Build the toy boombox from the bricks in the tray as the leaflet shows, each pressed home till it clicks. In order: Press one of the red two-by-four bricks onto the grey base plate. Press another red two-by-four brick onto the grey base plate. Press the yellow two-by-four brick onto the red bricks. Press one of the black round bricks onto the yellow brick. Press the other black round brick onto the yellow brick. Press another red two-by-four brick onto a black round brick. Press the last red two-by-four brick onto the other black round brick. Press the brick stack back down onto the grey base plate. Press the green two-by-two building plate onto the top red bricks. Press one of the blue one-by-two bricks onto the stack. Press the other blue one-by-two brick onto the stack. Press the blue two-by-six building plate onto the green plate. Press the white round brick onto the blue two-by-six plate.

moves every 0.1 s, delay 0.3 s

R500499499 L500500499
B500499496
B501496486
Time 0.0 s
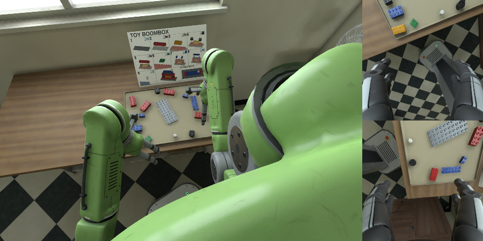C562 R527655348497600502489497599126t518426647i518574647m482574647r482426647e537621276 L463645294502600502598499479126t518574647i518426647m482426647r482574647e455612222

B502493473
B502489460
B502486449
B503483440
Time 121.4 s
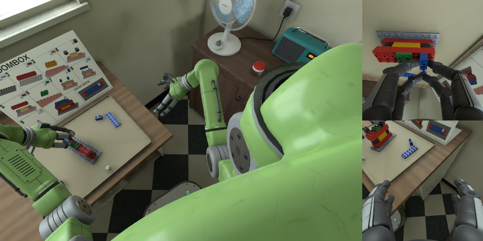C562 R479655359429571503505500600126t518426646i518574647m482574647r482426647e535630283 L387660314518591537411499545011t518515645i518488645m482495647r482507647e428631242

L503489504500499500500t500510500i500491500m500488500r500512500
L506491511500495500500t501516501i500485500m500479500r500520500
L511498524500487500500t501512501i500488501m500481500
L517505536501479500500t500505501i500493501
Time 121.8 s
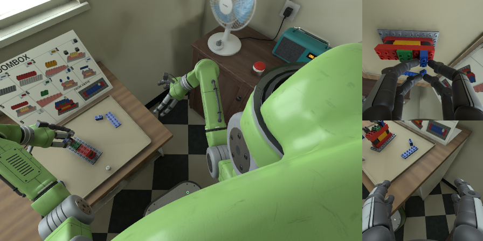C562 R480655358429571503505500600126t518426646i518574647m482574647r482426647e536630283 L387657314518591538411499545016t518517645i518485646m482492646r482509646e428630242

L519510541501475500500t500499500
L519512541501474501500t500498500i500498500m500498500
L518515540500474501500i500499500
L517516538501475501500
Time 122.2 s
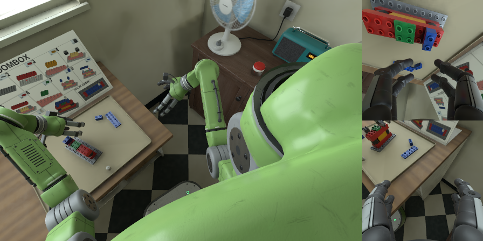C562 R480655358429571503505500600126t518426646i518574647m482574647r482426647e536630283 L392658327510591541403500524042t518531647i518472647m482472646r482528646e430631246

L515518533501477501500
L513519525501481500500
L508515514501488500500
L503511505
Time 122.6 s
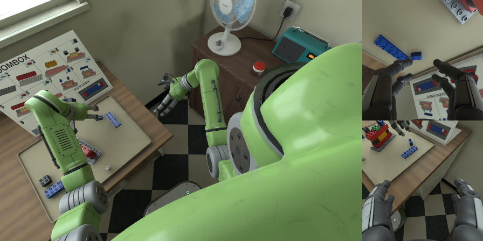C562 R479655358429571503505500600126t518426646i518574647m482574647r482426647e536630282 L399665344493591541401499486042t518529646i518471647m482471646r482528646e436632252

hold
hold
hold
hold
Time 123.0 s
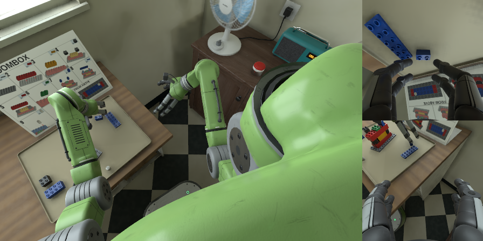C562 R479655358429571503505500600126t518426646i518574647m482574647r482426647e536630282 L401671350487591539404499472042t518529646i518471647m482471646r482528646e438632256

hold
L500504499t500495500i500505500m500505500r500496500
L500507499
L500507499t500495500i500505500m500505500
L499506499t500496500i500505500m500505500r500496500
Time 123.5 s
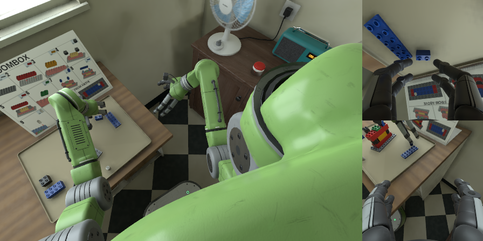C562 R479655358429571503505500600126t518426646i518574647m482574647r482426647e536630282 L401671350487591540404499472042t518529646i518471647m482471646r482528646e439632255

L500505498t500496500i500505500m500505500r500496500
L500503498t500496500i500501500m500505500
Lt500501500m500505500r500496501
Lm500505500r500496501
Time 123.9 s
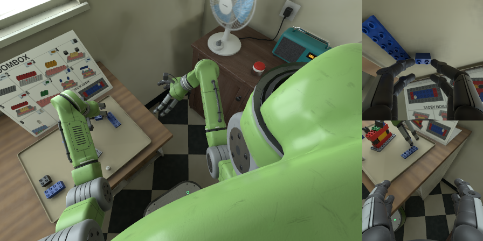C562 R479655358429571503505500600126t518426646i518574647m482574647r482426647e536630282 L401674350487591540404499472030t518523646i518477647m482477646r482524646e439632255

Lm500505500r500496500
Lm500505500r500494500
Lm500505500r500494500
Lm500505500r500495500
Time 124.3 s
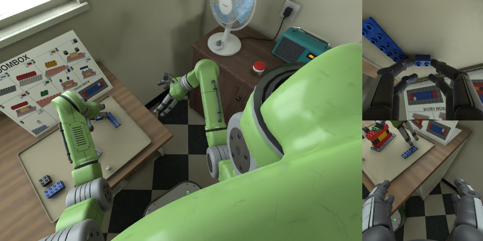C562 R479655358429571503505500600126t518426646i518574647m482574647r482426647e536630282 L401675350487591540404499472030t518523647i518477647m482483647r482520647e439632255

Lm500505500r500494500
Lm500505500r500494500
Lm500505500r500494500
Lm500504500r500494500
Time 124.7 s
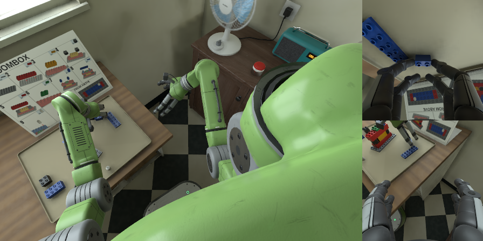C562 R479655358429571503505500600126t518426646i518574647m482574647r482426647e536630282 L401675350487591540404499472031t518524647i518477647m482489647r482513647e439633255

Lt500494498i500509497m500508496r500492496
Lt500483494i500525490m500522487r500478487
Lt500474489i500536482m500533477r500467477
Lt500473488i500537481m500534476r500466476
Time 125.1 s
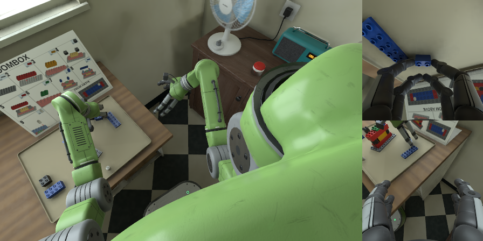C562 R479655358429571503505500600126t518426646i518574647m482574647r482426647e536630282 L401675350487591540404499472030t518524647i518477647m482493647r482508647e439633255

L501498499
L501493498
L500486495501499500500
L499479482500492500500
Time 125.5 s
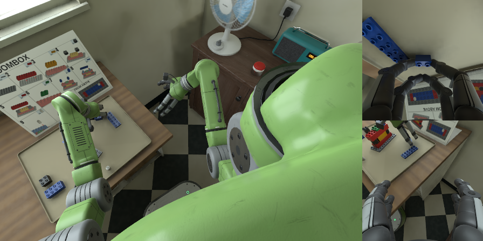C562 R479655358429571503505500600126t518426646i518574647m482574647r482426647e536630282 L401675350487591540404499472025t518521646i518480646m482496645r482505646e439633255

L499473468500483500500
L499474459499478500500
L499478454499475500500
L499481452499474500500
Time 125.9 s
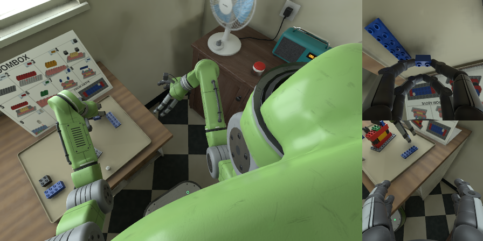C562 R480655358429571503505500600126t518426646i518574647m482574647r482426647e536630282 L401670346485591540406499467025t518521646i518480646m482496645r482505646e440633252

L498483451499474500500
L498486452498474500500
L499490454498476500500
L499495462498481500500
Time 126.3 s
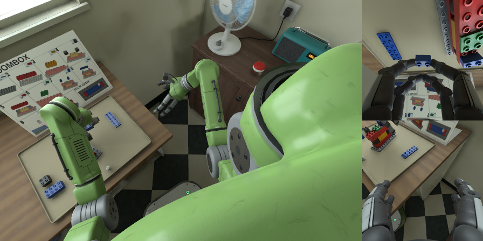C562 R479655358429571503505500600126t518426646i518574647m482574647r482426647e536630283 L400659327472590532423499436025t518521646i518480646m482496645r482505646e444636243

L499500472499486500500
L499504484499492500500
L499506493
L500504498
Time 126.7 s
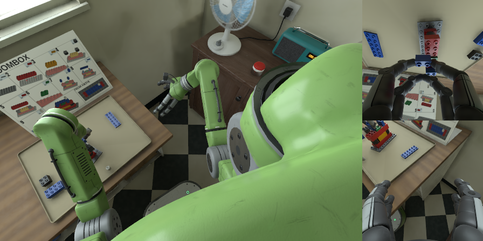C562 R479655359429571503505500600126t518426646i518574647m482574647r482426647e536630283 L400655308463591520449498414025t518521646i518480646m482496645r482505646e448637234

hold
hold
hold
hold
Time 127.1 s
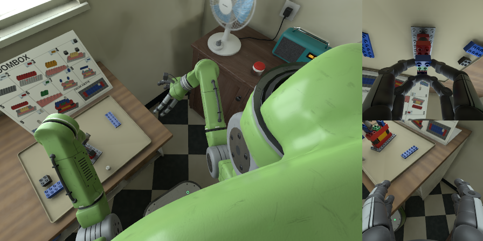C562 R479655359429571503505500600126t518426646i518574647m482574647r482426647e536630283 L399657304462591517455498411025t518521646i518480646m482496645r482505646e449638231

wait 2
L500501499
L500502498
L500502498501500501500
L500502499
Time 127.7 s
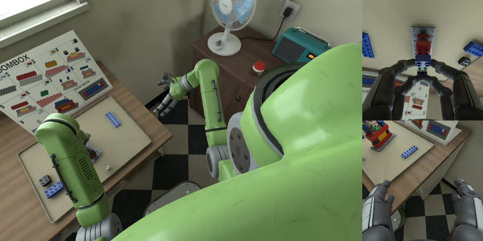C562 R479655359429571503505500600126t518426646i518574647m482574647r482426647e536630283 L399657304462591517455498411025t518521646i518480646m482496645r482505646e449638231

L501502499
L501502499
hold
L500501499
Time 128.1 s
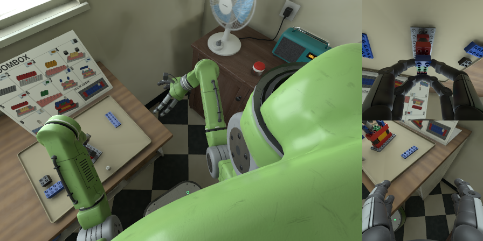C562 R479655359429571503505500600126t518426646i518574647m482574647r482426647e536630283 L399658304461590518455498411025t518521646i518480646m482496645r482505646e449639230

hold
hold
hold
L500504499500499500500
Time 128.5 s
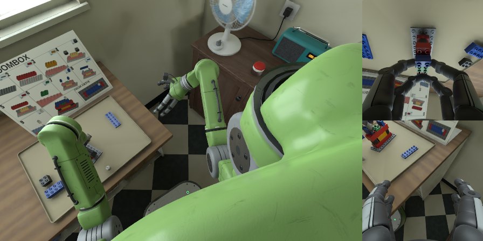C562 R479655359429571503505500600126t518426646i518574647m482574647r482426647e535630283 L399659304461590518455498411025t518521646i518480646m482496645r482505646e449639230

L500508499499499500500
L500510499
L500511499
L500511499
hold
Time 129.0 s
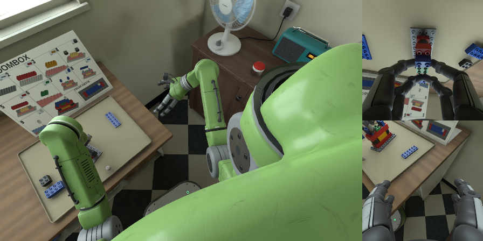C562 R479655359429571503505500600126t518426646i518574647m482574647r482426647e535630283 L399660304461590517455497411025t518521646i518480645m482496645r482505646e449639230

hold
L500506499t500486495i500520493m500518490r500481490
L500502499t500499500i500500501m500501500r500499500
L500501499t500501500i500499500m500499500r500501500
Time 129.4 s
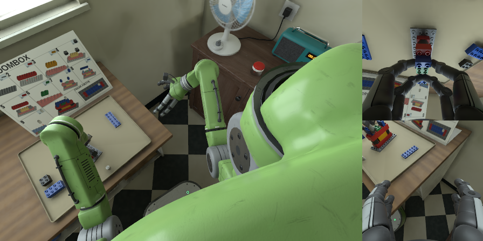C562 R479655359429571503505500600126t518426646i518574647m482574647r482426647e535630283 L399660304461590517456498410024t518521646i518480645m482496645r482505646e449639231

L500499498t500501500i500499500m500499500r500501500
L500494499t500501499i500499499m500499499r500501499
L500490499t500502500i500498500m500498500r500502500
L501487500t500509500i500491500m500487500r500513500
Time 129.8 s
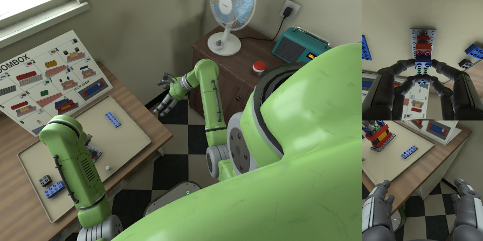C562 R479655359429571503505500600126t518426646i518574647m482574647r482426647e535630283 L399660304461591516456497410028t518523646i518478646m482494646r482507646e449639231

L502486504t500510501i500490501m500480501r500520501
L508488521500503500500t500506501i500494501m500481501
L515493537500507500500t501500500i500499500
L519500545501510500500t501497500i500502500
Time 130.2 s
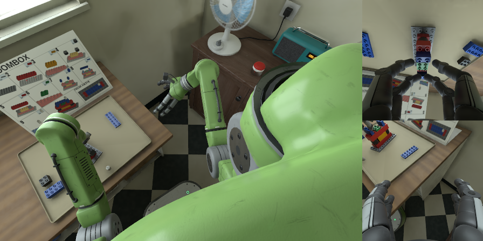C562 R479655359429571503505500600126t518426646i518574647m482574647r482426647e536630283 L400656304461591516455497411040t518529646i518473646m482487646r482514646e449638232

L519507548501511499500t500496500
L520512547501511499500
L520515546501511500500t500499500
L518519543502510500500
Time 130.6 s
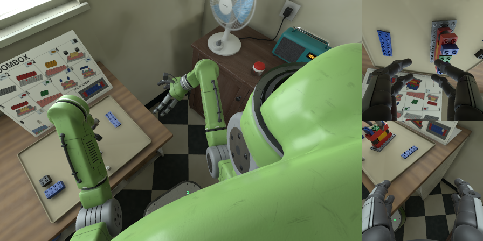C562 R479655359429571503505500600126t518426646i518574647m482574647r482426647e536630283 L406654321463591521446497416045t519531646i518470646m482472647r482528647e447635242

L516522538502510499500
L512523527502509499500
L507521516502506499500
L504516506
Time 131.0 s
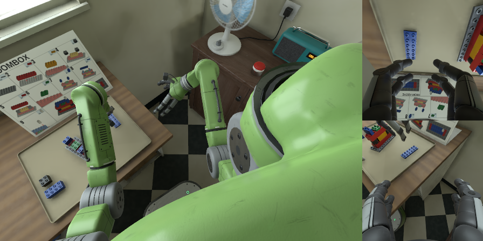C562 R479655358429571503505500600126t518426646i518574647m482574647r482426647e535630282 L414662341467591526434497425042t518529646i518471646m482471647r482528647e448633253

L501510501501501500500
hold
hold
L500500498
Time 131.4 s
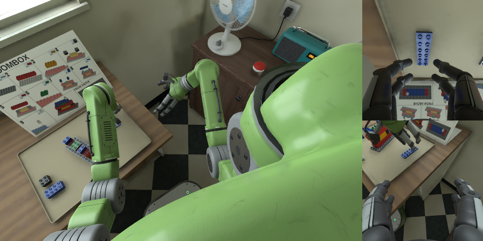C562 R479655358429571503505500600126t518426646i518574647m482574647r482426647e536630282 L417670347470591529429498430042t519529646i518471646m482471647r482528647e448633256

hold
hold
hold
hold
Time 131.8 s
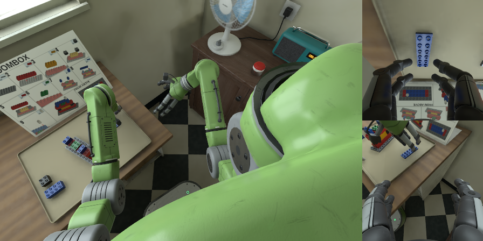C562 R479655358429571503505500600126t518426646i518574647m482574647r482426647e536630282 L416671347470591529429498430042t519529646i518471646m482471647r482528647e448633256

hold
L499499499
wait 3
L500504498t500495500i500504500m500506499r500494499
L500509498501501500500
L499510498t500495500i500504500m500505500
L499508498t500495500i500504500m500504500r500496500
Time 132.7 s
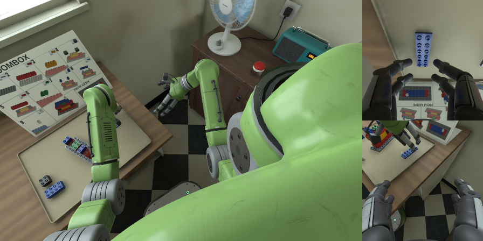C562 R479655358429571503505500600126t518426646i518574647m482574647r482426647e536630282 L416671348470591529429499430042t519529646i518471646m482471647r482528647e448633256

L500506499t500495500i500504500m500504500r500496500
L500503499t500495500i500504500m500505500r500496500
Lt500495500i500504500m500504500r500496500
Lt500495500i500504500m500504500r500496500
